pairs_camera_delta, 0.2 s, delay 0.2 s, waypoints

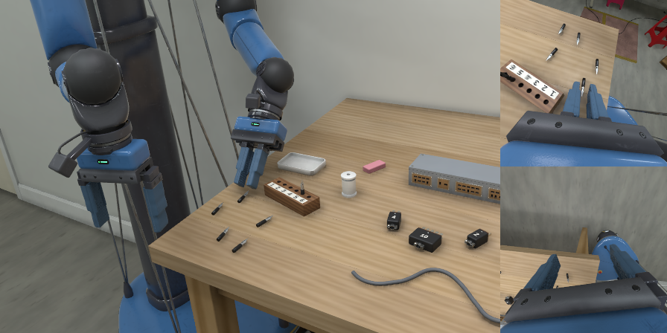R -182 79 840, 13 90 42, -93 -3 36, 94. L -7 27 1074, -26 94 -21, -87 -13 48, 17. Camera 539, -12 -88 -45

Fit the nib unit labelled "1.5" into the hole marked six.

R: position x=+0 y=-1 z=+0 | L: position x=-3 y=+14 z=+0 rotation rx=-0.3 ry=+0.4 rz=-0.4
